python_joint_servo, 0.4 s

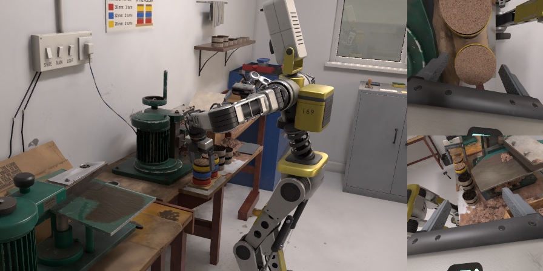R joints 15 59 -2 109 123 -82 120, 378 -219 1041, 4 91 -42, 100 -5 0, 100. L joints 67 84 -87 129 89 -68 -62, 292 272 876, -6 -26 -96, -97 25 -1, 100. Torso joints 418. Base. Camera -474 1751 1518, 44 -85 -30, -88 -47 5
right.servo_j([0.256, 1.030, -0.031, 1.908, 2.154, -1.424, 2.086])
right.gripper.move(0.100)
left.servo_j([1.164, 1.458, -1.516, 2.245, 1.550, -1.188, -1.081])
left.gripper.move(0.100)
torso.move(0.418)
base.move(0.000, 0.000, 0.000)

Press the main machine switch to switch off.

left.servo_j([1.216, 1.669, -1.433, 2.364, 1.634, -1.063, -1.008])
